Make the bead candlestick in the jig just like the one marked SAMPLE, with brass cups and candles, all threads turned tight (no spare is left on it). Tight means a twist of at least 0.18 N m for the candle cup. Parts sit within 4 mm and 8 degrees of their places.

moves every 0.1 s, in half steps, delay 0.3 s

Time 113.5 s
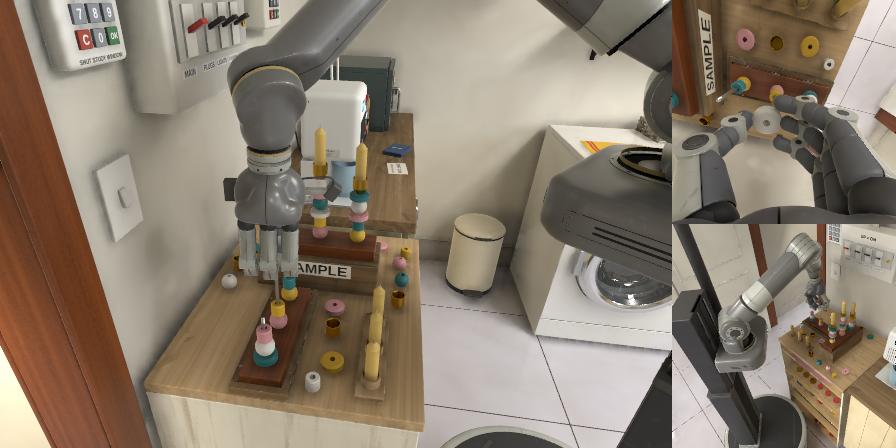C529 R477601394497600506503506400035t500447676i530497667m500505672r470496667e548475433

R500556500501500502500
R502542499
R502526499
R500510500
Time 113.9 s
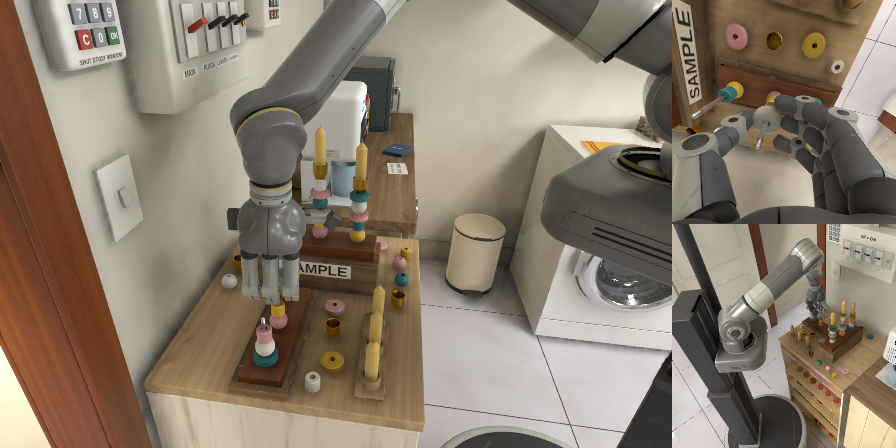C529 R477613394497600506503506400035t500447676i530497667m500505672r470496667e543482433

R501502502
hold
hold
R500500500
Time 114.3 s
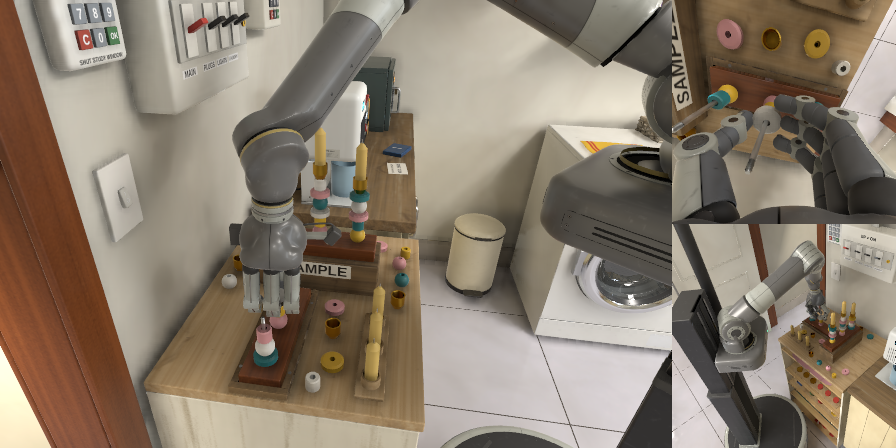C529 R477617394496600506503506400035t500447676i530497667m500505672r470496667e541483433

Rt500492500m500503502
Rm500505502
Rt500492499m500505502
Rt500492499m500503502
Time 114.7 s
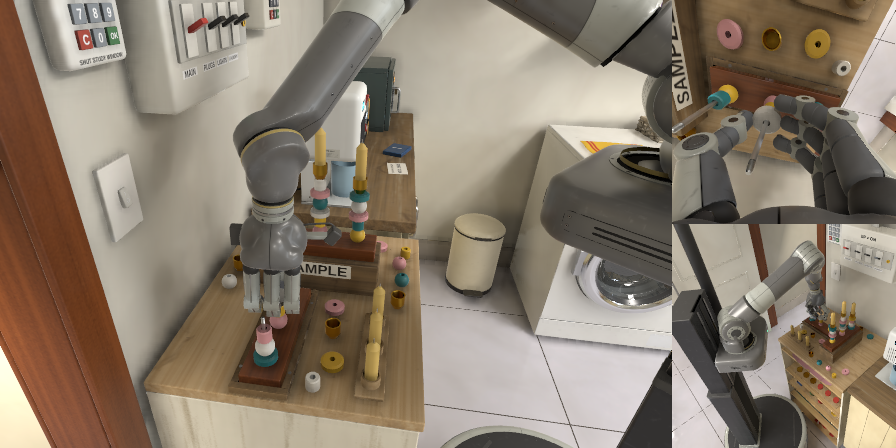C529 R477617394496600506503506400036t500446676i530497667m500505672r470496667e541483433

Rt500492499m500498501
Rt500495500
Rt500496500m500498500
Rt500497500m500499501
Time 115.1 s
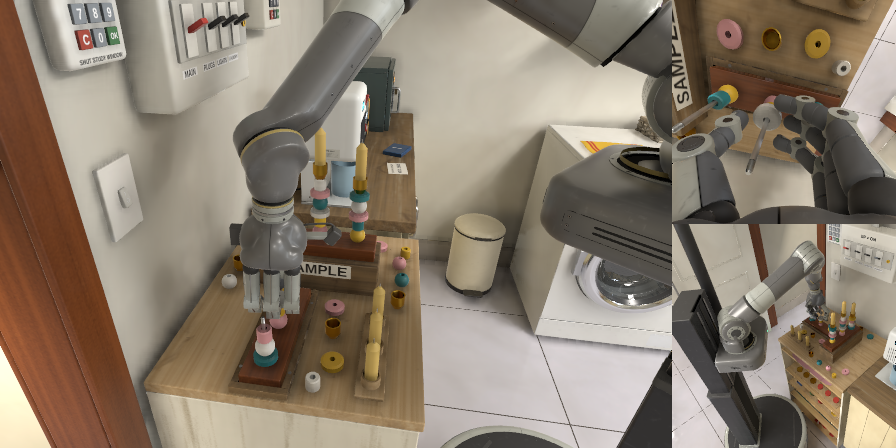C529 R477617394496600506503506400050t500437675i530497667m500509674r470496667e541483433

hold
Rt500497500
Rm500500501
Rm500501501
Rt500498500m500501501
R500498500t500511500i500527510m500520502r500528510
R500486500t500519501i500530511m500519502r500531511e504498507
R500468500i500527509
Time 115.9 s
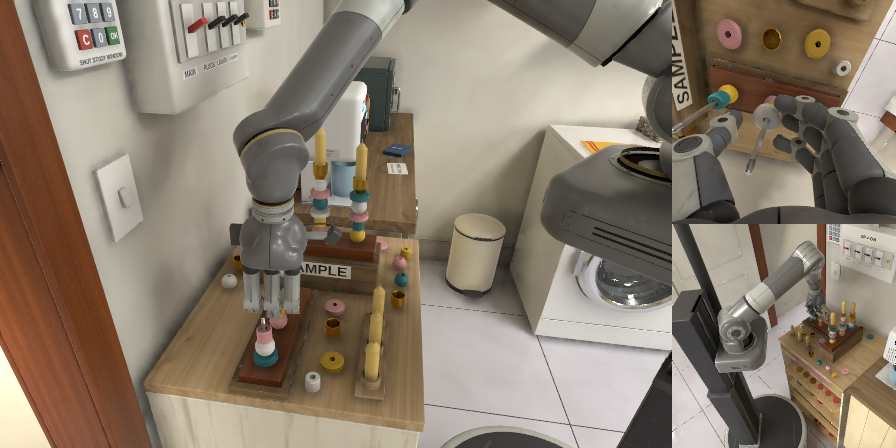C529 R477617394496600506503506400055t500430675i530497667m500508676r470496667e541483433

R501440502t500514500
R500418500t500512500
R500410500t500512500
R504414503t500512500
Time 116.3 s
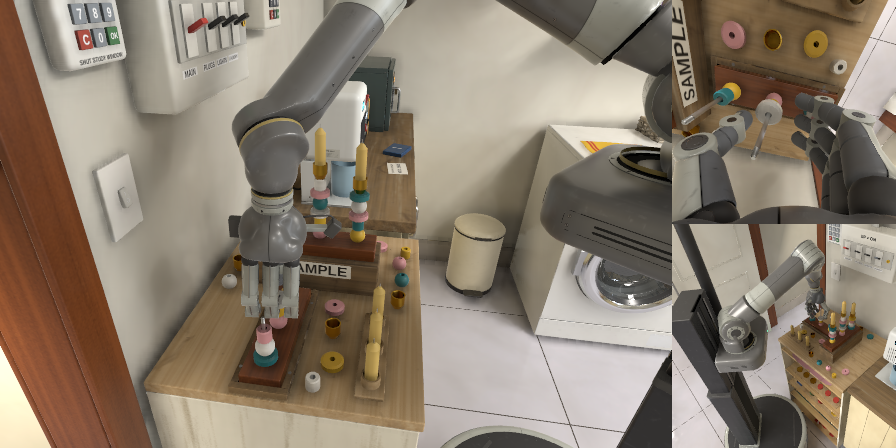C529 R477609394496600506503506400055t500448676i530525678m500526678r470526678e544479434

R518436508499504498500t500512500
R539462518498508496500t500513500
R564488531495510496500t500502500i500499500m500499500r500499500e546472530
R584508541495514496500t500503498i500498499m500498499r500498499e555474539
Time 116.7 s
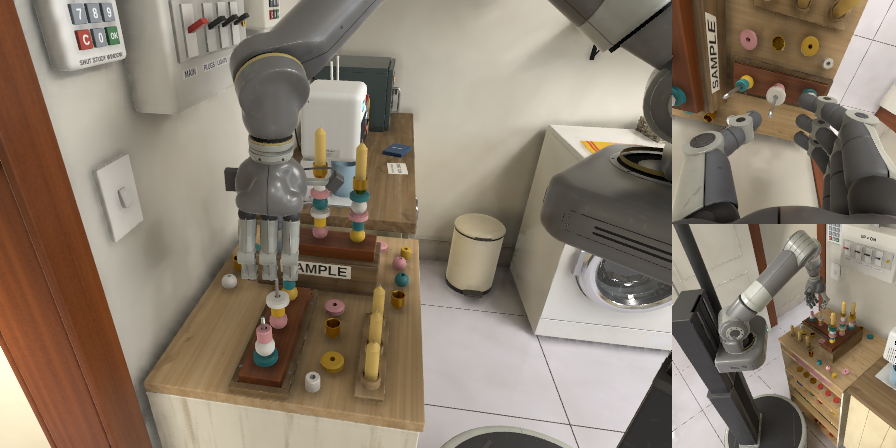C529 R478591395496600506501506400043t500460676i530527678m500527678r470527678e553468433

R594520549496516497500t500501500i500501500m500501500r500501500e557474535
R594526549496514497500t500505499i500499500m500499500r500499500
R593532550496512497500t500507499i500498500m500498500r500498500
R592538553497512499500t500509498i500497499m500497499r500496499
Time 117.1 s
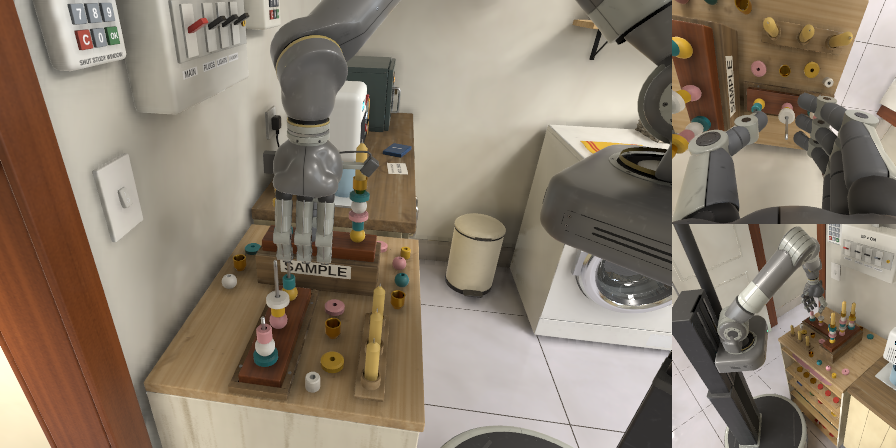C529 R496592404498600503491503400037t500466675i530526677m500526678r470526678e564462440

R588540555499510498500t500499500i500501500m500501500r500501500
R587542556499506498500t500500501
R583544558499504498500i500503501
R581546561t500500501e530506531
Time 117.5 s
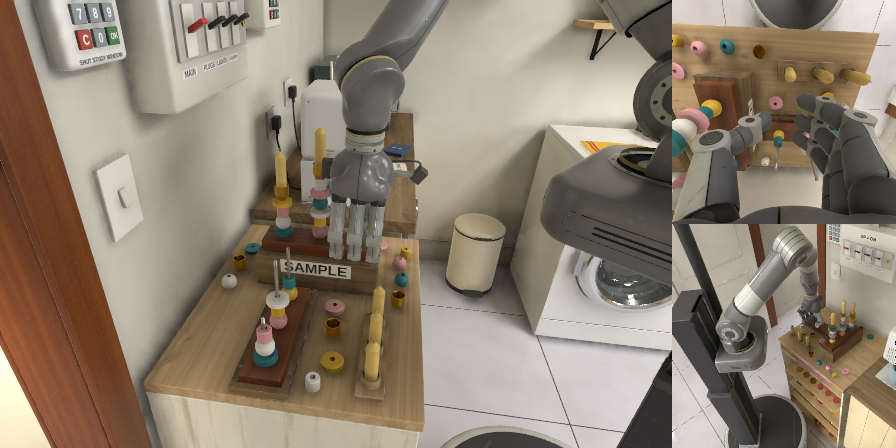C529 R519601417499600501482501402030t500472675i530525677m500525678r470524677e575457445

R573552565499502498500m500501500
R565558565
R549562562500504500500
R535564552500506500500
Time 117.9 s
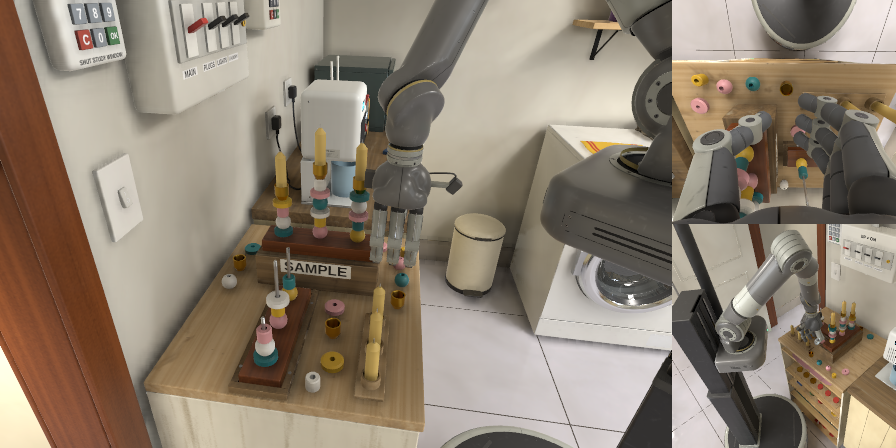C529 R536613431500600500480500402033t500471676i530527678m500526678r470526678e582459452

R518548533
R508530514502502499500
R502514504
R498506501
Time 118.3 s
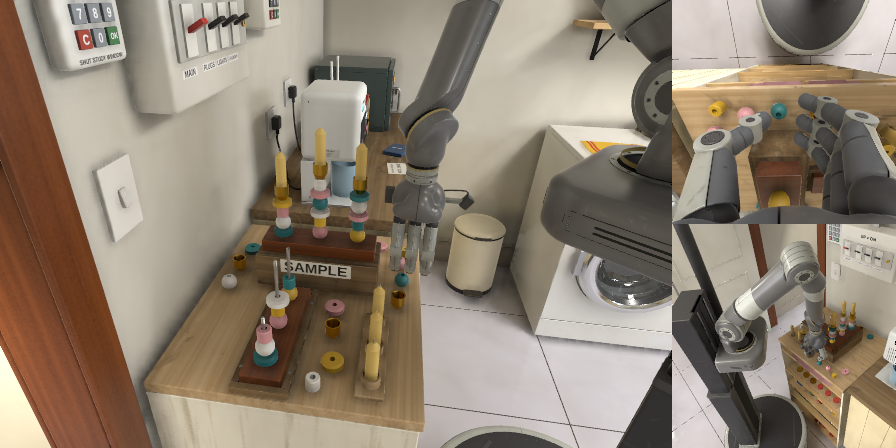C529 R542624440500600499478499403033t500471676i530527678m500527678r470526678e580466459

hold
hold
hold
hold
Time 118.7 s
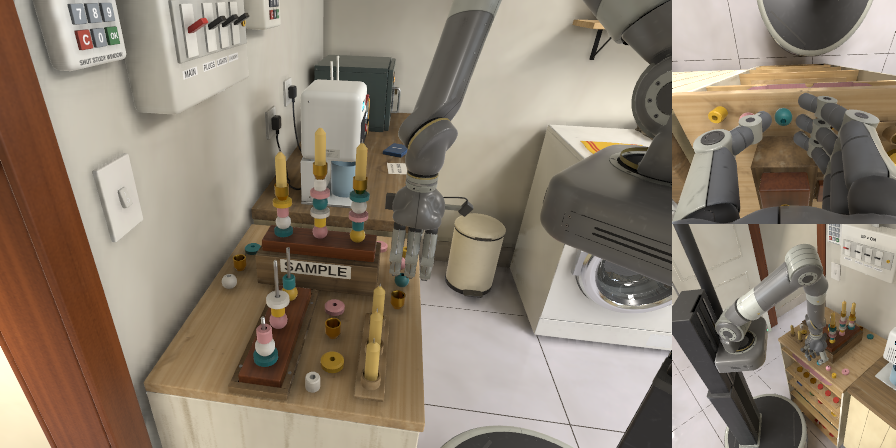C529 R542626441500600500477500403033t500471676i530527678m500527678r470526678e578467459

hold
R500508500
R500518500
R500530500
R500538500500502500500
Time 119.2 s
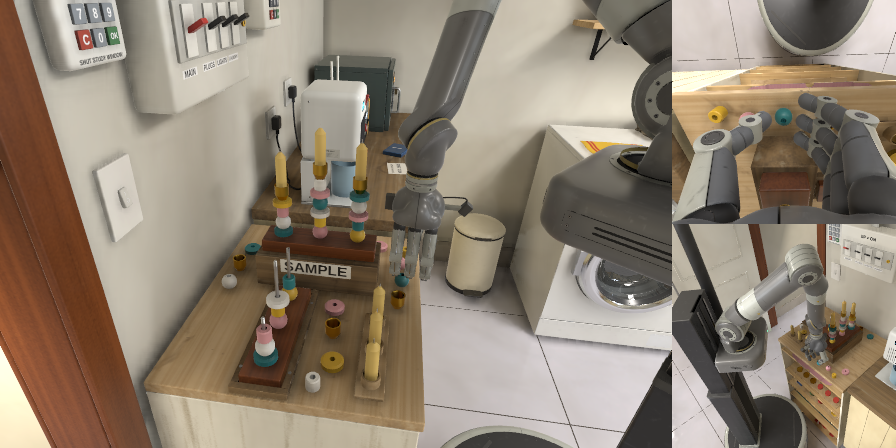C529 R542626441500600500477500403033t500471676i530527678m500527678r470526678e578468459

R500534500
R500524500
R500512500
R500506500
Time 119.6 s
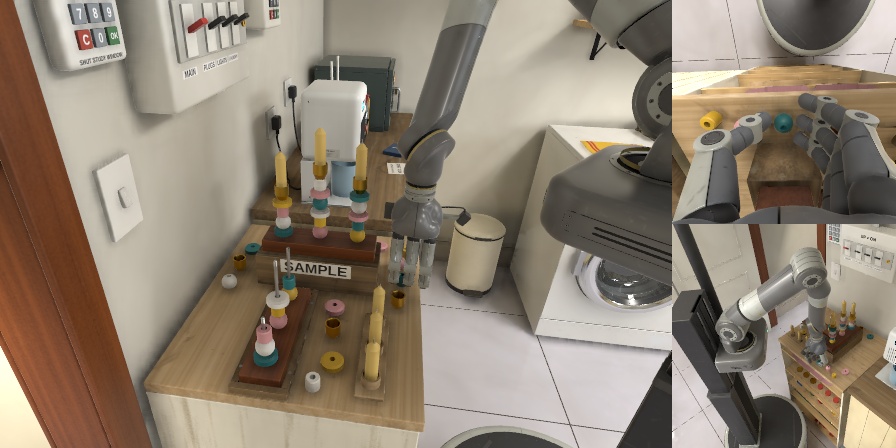C529 R542634441500600500476500403033t500471676i530527678m500527678r470526678e572473461

hold
hold
hold
Rt500508500i500492500m500492500r500492500
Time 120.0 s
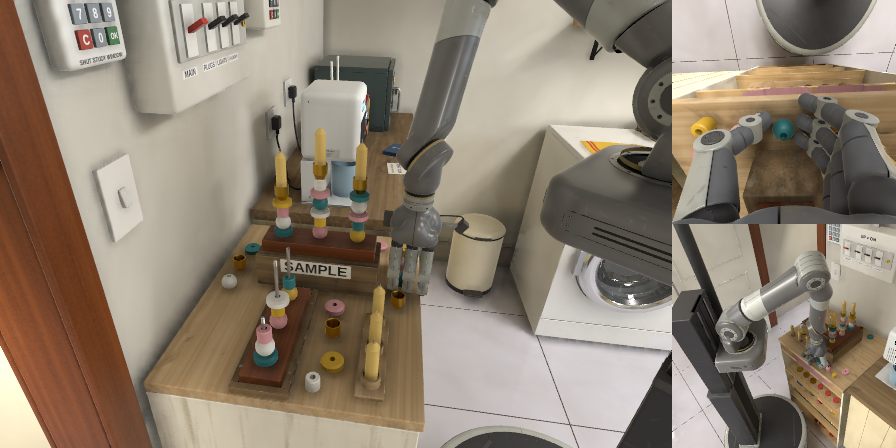C529 R542636441500600500476500403033t500471676i530527678m500527678r470526678e571475461

Rt500502500i500499500m500499500r500499500
Rt500505499i500498500m500498500r500498500
Rt500505500i500495500m500495500r500495500
Ri500495500m500495500r500495500
Ri500495500m500495500
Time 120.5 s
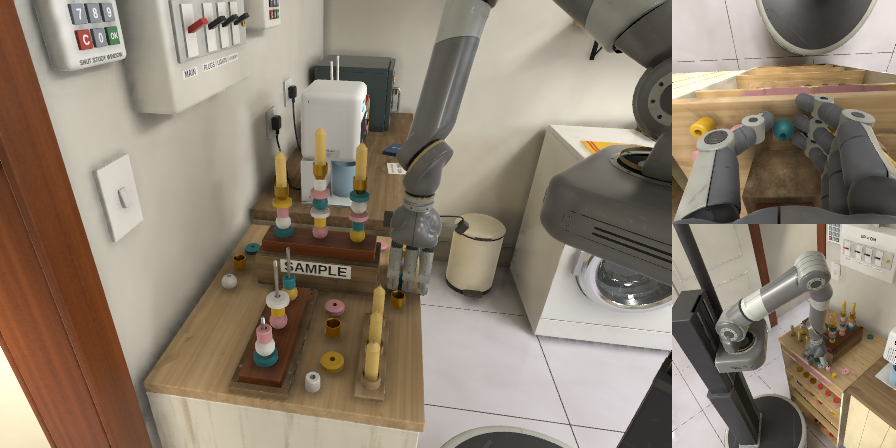C529 R542636441500600500476500403026t500475676i530524678m500524678r470523678e571475461

Rt500501500i500500499m500499500r500500499
Rt500503498i500499499m500499499r500499499
Rt500507497i500498499m500497499r500497499
Rt500508497i500497499m500496498r500496499
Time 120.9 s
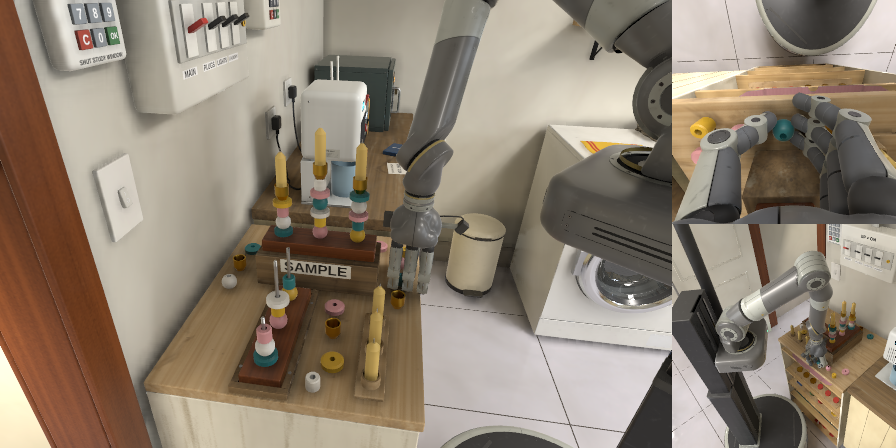C529 R542636441500600500476500403019t500478676i530519678m500520678r470520678e571475461

R500494500r500495499
R500488500i500498500m500495499
R500470496500498500500m500495499
R499448489500496500500r500495499
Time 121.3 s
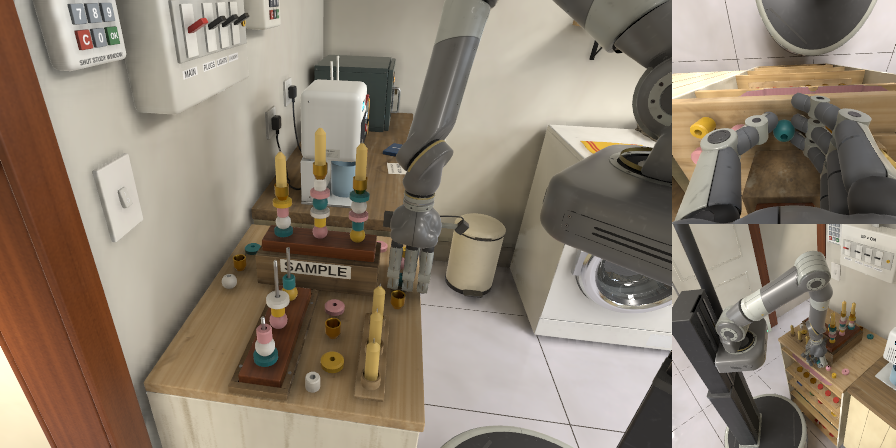C529 R542635441500600500476500403017t500480675i530517677m500520678r470520678e571475461

R491428475500494500500r500494498e541448478
R480416459500492500500e542446473
R461418448500494500500
R442426443
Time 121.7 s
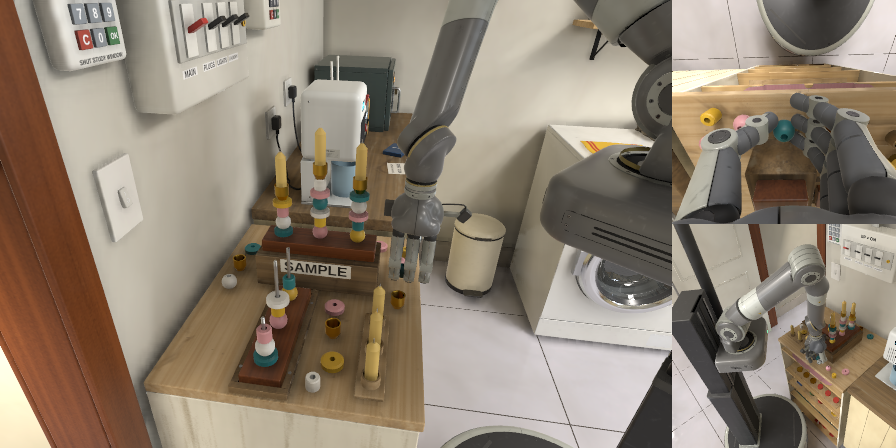C529 R541625438500600500479500402017t500480675i530516677m500520678r470520678e577466457

R428436441
R420444443497502499500
R414448446
R411452448500504500500
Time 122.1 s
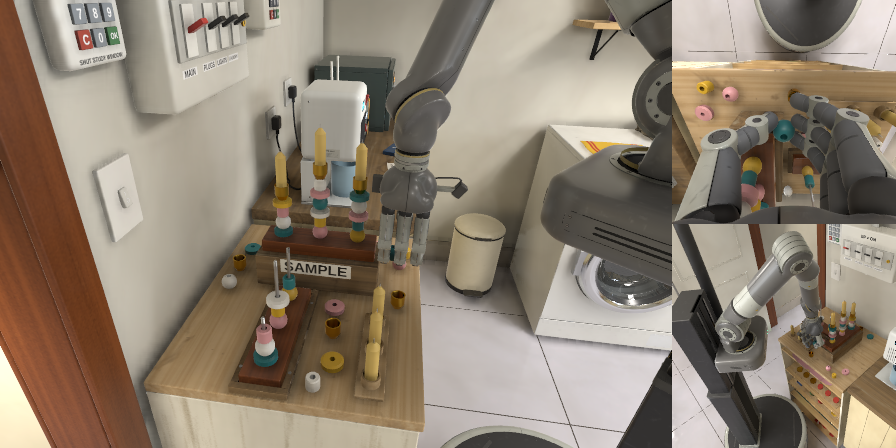C529 R527606424500600501481501402017t500480675i530516677m500520678r470520678e580457449

R409454449500504500500
R407456450e458518486
R406458453498502501500
R406462455
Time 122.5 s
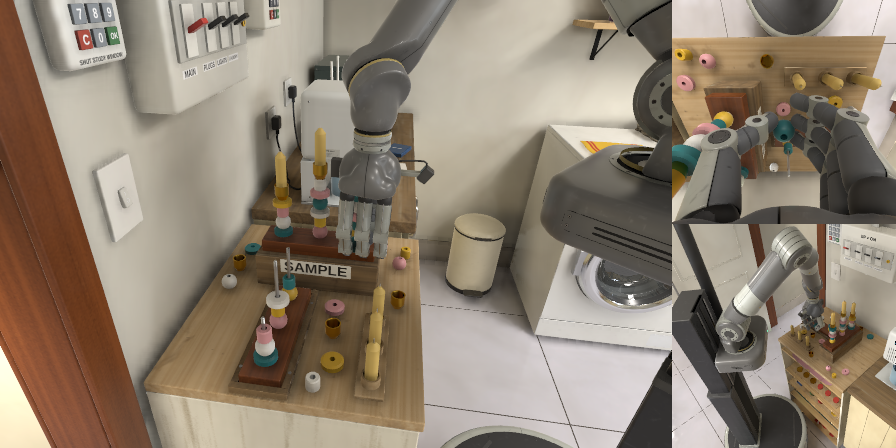C529 R510597414500600501479501402017t500480675i530516677m500520678r470520678e573458444

R410466455500502500500
R422472460
R443480474501502502500
R468490487
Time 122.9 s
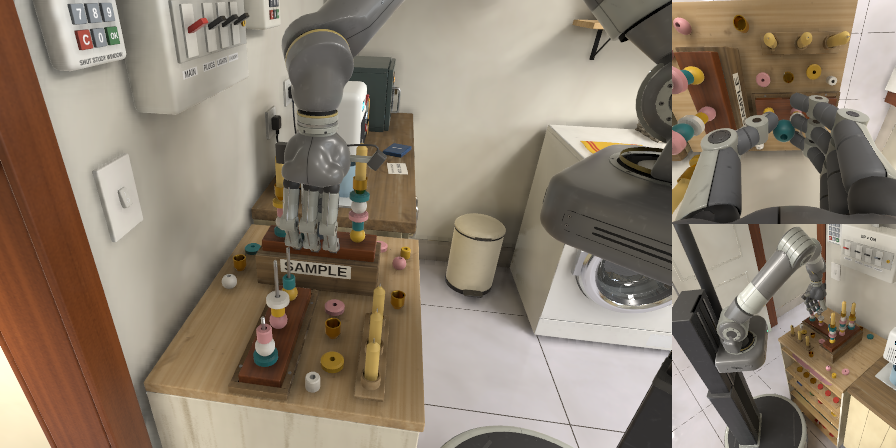C529 R489588403501600500478500403017t500480675i530516677m500520678r470520678e562463440

R486498494
hold
hold
R500500500
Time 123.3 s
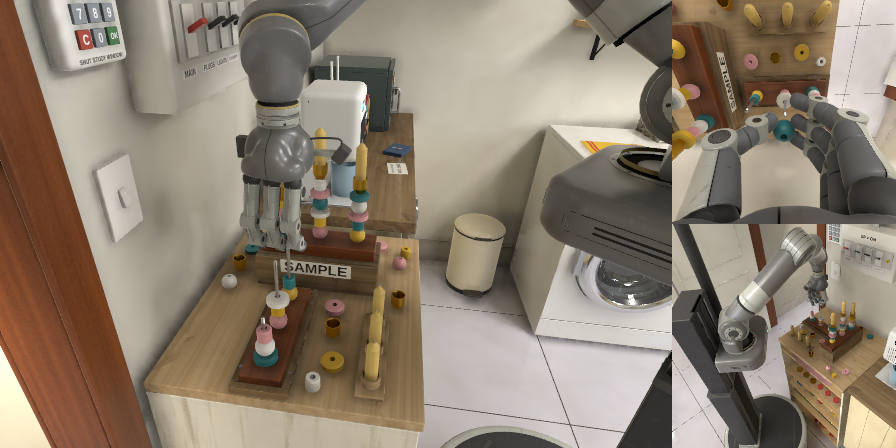C529 R481585399500600500477500403017t500480675i530516677m500520678r470520678e557466436

hold
hold
hold
hold
